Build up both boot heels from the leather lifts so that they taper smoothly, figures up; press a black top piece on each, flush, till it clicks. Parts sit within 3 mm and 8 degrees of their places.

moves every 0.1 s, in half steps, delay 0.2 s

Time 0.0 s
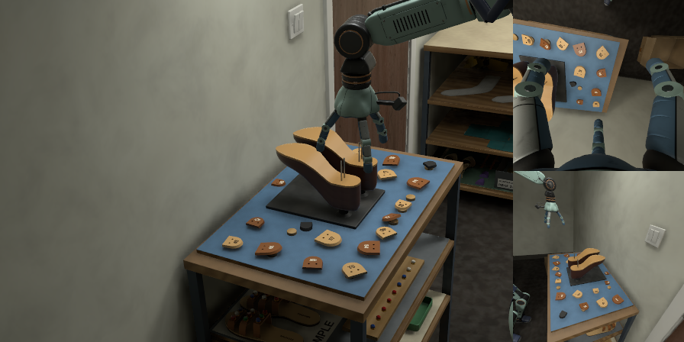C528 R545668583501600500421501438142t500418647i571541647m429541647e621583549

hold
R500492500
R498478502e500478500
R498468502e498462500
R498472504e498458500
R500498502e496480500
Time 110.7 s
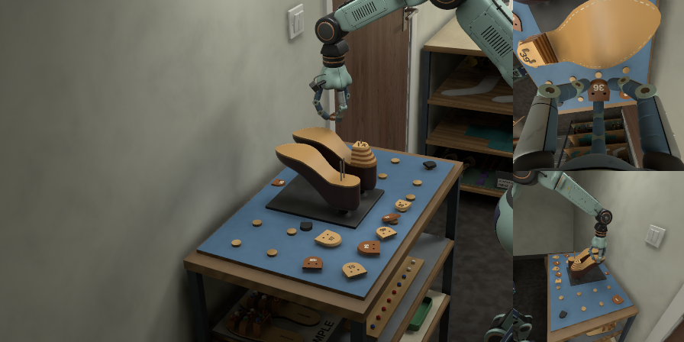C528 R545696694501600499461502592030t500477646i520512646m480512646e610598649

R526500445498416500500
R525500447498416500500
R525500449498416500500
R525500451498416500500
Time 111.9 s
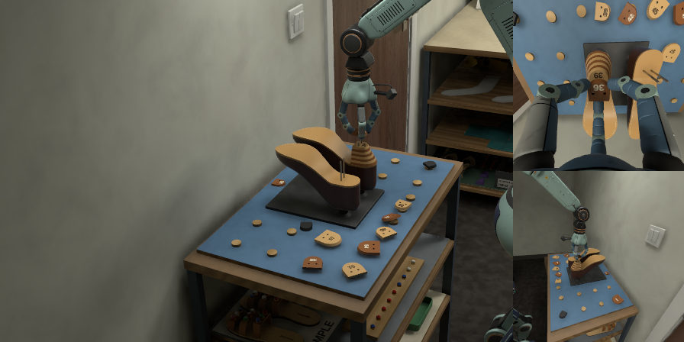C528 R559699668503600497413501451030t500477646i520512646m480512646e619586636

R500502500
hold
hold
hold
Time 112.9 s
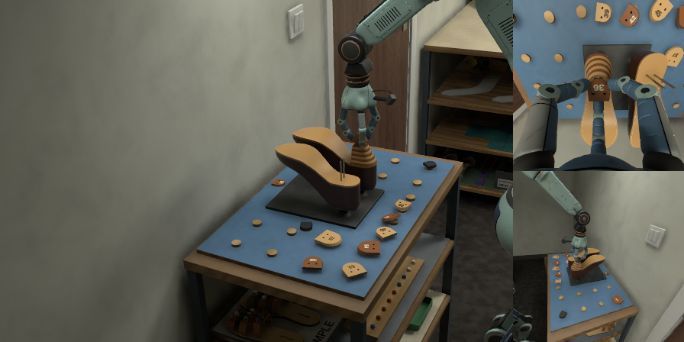C528 R559702668504600496413502451030t500477646i520512646m480512646e618587637

hold
R500504500
hold
R500504500
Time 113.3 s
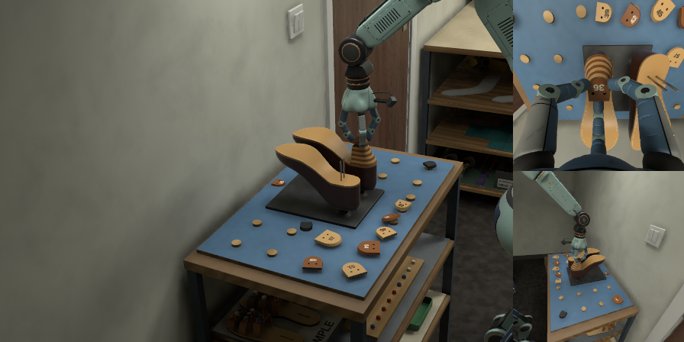C528 R559703668504600496413502451030t500478646i520512646m480512646e617588637

R500504500
R500508500
hold
hold
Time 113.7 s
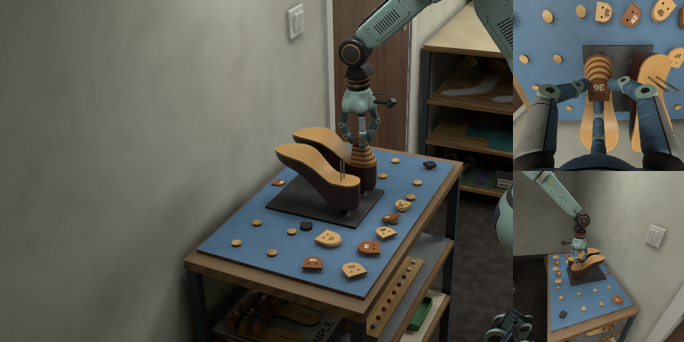C528 R559704668504600496413502451030t500477646i520512646m480512646e617588637

R500500500
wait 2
Rt500504499i493497498m506496498
Rt500499500i499500500m501500500
Rt500498500i502501500m498501500
Rt500497500i503501500m498501500
hold
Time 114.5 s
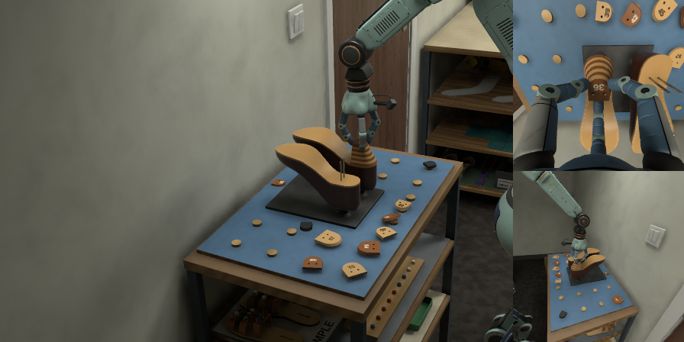C528 R559705668504600496413502451032t500476646i521512646m479512646e616588638

Ri501501500m499501500
R500490500t500499500i501501500m498501500
R500474502t500498500
R514464510500494500500t500496500i503502500m497502500
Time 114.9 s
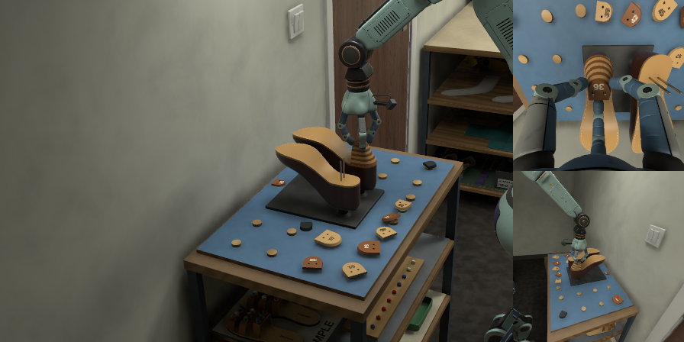C528 R559705668504600496413502451037t500474646i524513646m478513646e616588638

R541462523500484500500
R569470542500472502500m498501500
R596486559500458504500
R610502569500450502500
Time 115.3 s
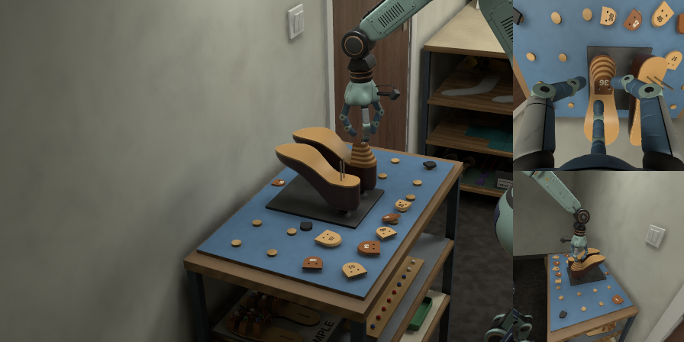C528 R562698671504600497415502447043t500470646i526515646m475515646e621585637

R614510571502450502500
R610532569502450502500
R604560563502452502500
R592582557502458500500
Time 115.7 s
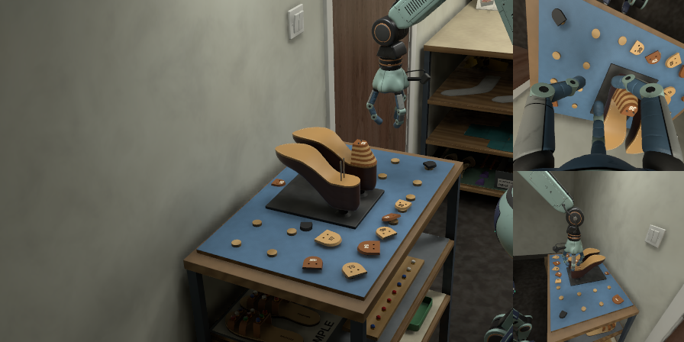C528 R584697685502600497438499422045t500470646i527515646m474515646e633581638

R588596554504462500500
R577604548504466500500
R567612542502472500500
R545598529502482500500
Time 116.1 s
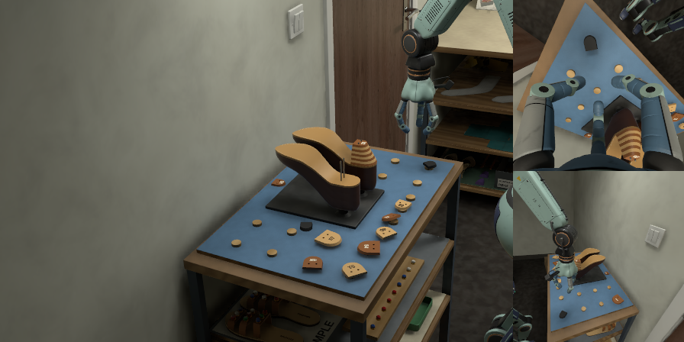C528 R607716699500600499469499405045t500470646i527515646m474515646e634587654

R518566513502492500500
R504538502
hold
hold
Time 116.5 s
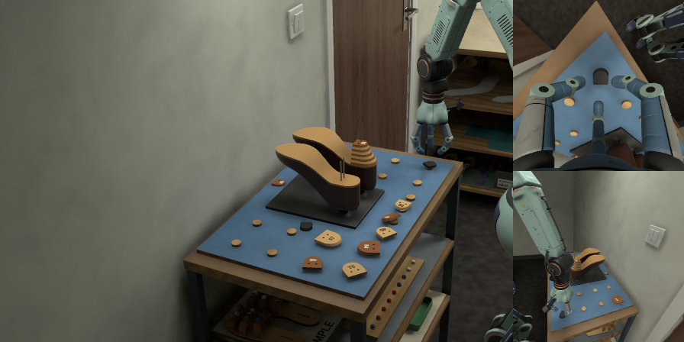C528 R615732704500600499480499402045t500470646i527515646m474515646e632594664

R500500500
hold
R500506498
R502518494
R502528494
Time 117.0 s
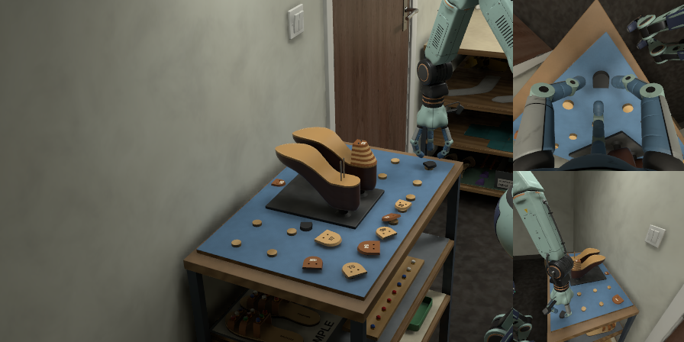C528 R615734704500600499480499402045t500470646i527515646m474515646e631595665

R502534494
R500530496
R500522498
R500512500t500511500i490494500m509495500
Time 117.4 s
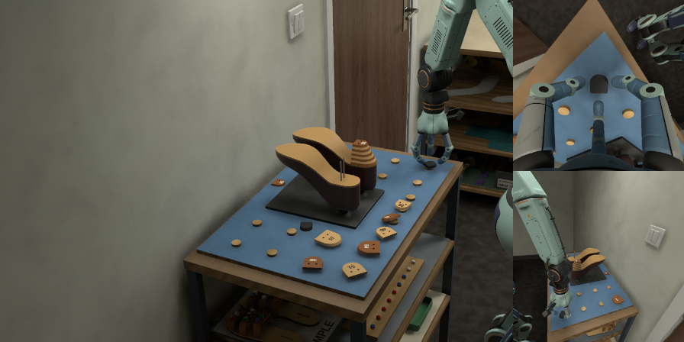C528 R615739703500600499480499402045t500470646i527515646m474515646e629598668

Rt500502499i497498499m503498499
Rt500505498i492495497m508495497
Rt500504500i496498500m504498500
Rt500502501i498499501m502499501
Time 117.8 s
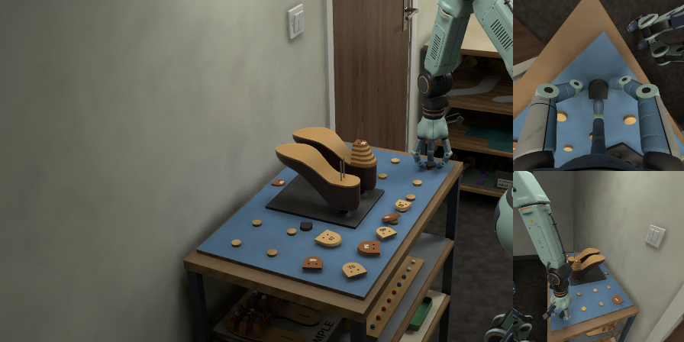C528 R615743702500600499480499402033t500475646i521512646m478512646e628600670

Rt500497501i502501501m498501501
Rt500501499i496498498m504498498
Rt500506497i491495495m509495495
Rt500511496i487493494m513493494
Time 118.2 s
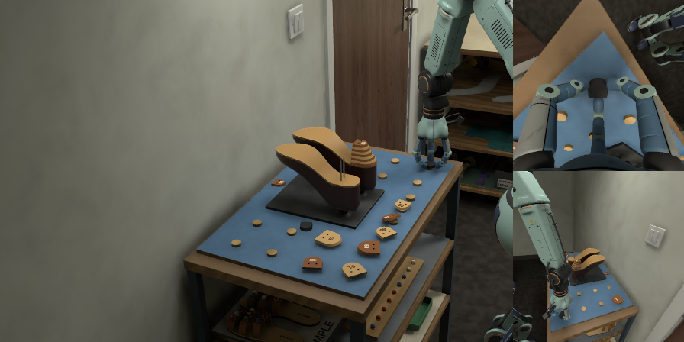C528 R615742702500600499480499402031t500475646i520511646m480511646e628600670

hold
Rm511494496
hold
R500494500
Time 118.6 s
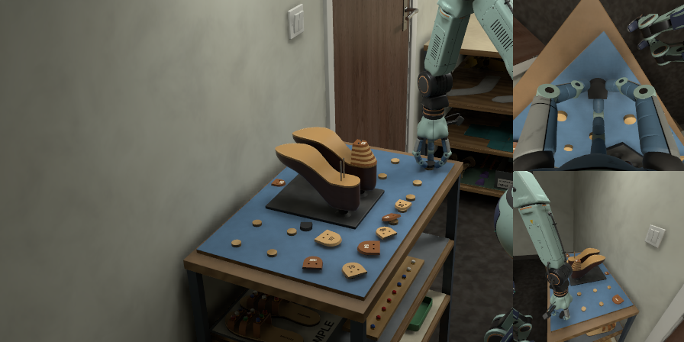C528 R615742702500600499480499402026t500477645i517510645m483510645e628600670

R500482500m511493495
R496456496
R488424492500504500500
R469404481500512498500
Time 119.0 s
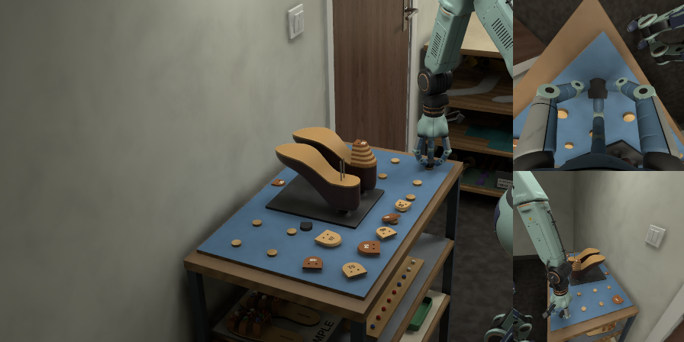C528 R615738702500600499480499402026t500477645i517510645m483510645e630597667

R447398469500522498500
R433402460498528498500
R425408456498532500500
R421416454498534500500
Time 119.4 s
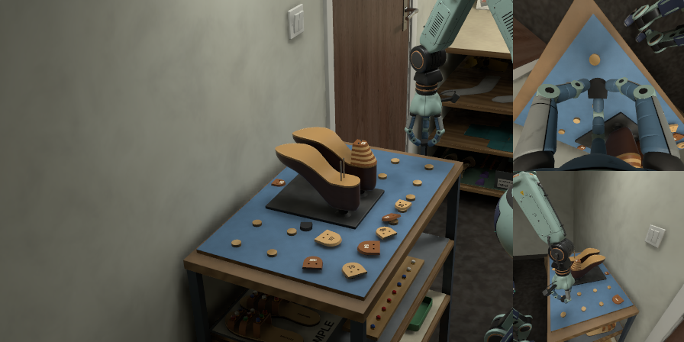C528 R607719697501600500469500405026t500477645i517510645m483510645e632588655

R415418452498536500500
R408436447498540498500
R402460443498544498500
R394482439498546498500
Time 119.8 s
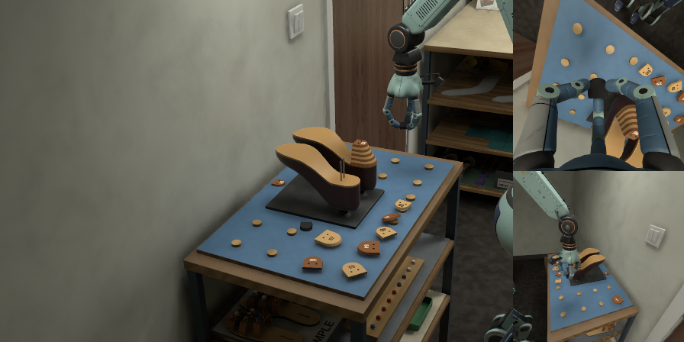C528 R590701687502600500446501416026t500477645i517510645m483510645e633581641

R392494439498548500500
R402500443498544500500
R421502452498534500500
R445506468498522500500
